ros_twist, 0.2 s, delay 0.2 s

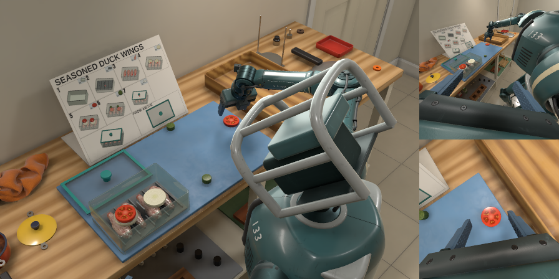R 429 -611 939, 31 -31 -90, -70 -71 0, 80. L 236 238 1191, 19 -90 -39, -97 -10 -24, 110. Base. Camera -9 576 1921, 30 -68 -66, -91 -41 0

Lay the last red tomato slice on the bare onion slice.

right_twist: {linear: {x: 0.005, y: -0.006, z: -0.043}, angular: {x: 0.01, y: -0.02, z: 0.00}}
right_gripper: {position: 0.080}
left_twist: {linear: {x: 0.000, y: 0.000, z: 0.000}, angular: {x: 0.00, y: 0.00, z: 0.00}}
left_gripper: {position: 0.110}
cmd_vel: {linear: {x: 0.000, y: 0.000}, angular: {z: 0.00}}
